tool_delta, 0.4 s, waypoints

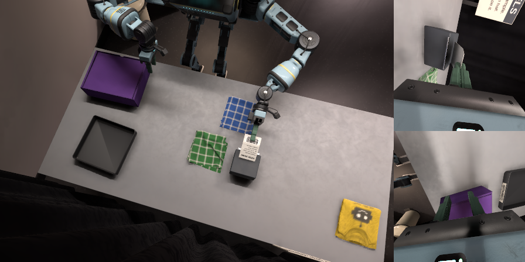R -260 1148 684, -5 98 -20, -25 -20 -95, 41. L 204 1218 345, -27 20 -94, -4 -98 -20, 0. Base. Camera 2142, -4 95 30, 100 4 0

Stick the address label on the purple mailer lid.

R500500499503500509500 L498516484500500500500 B500500500
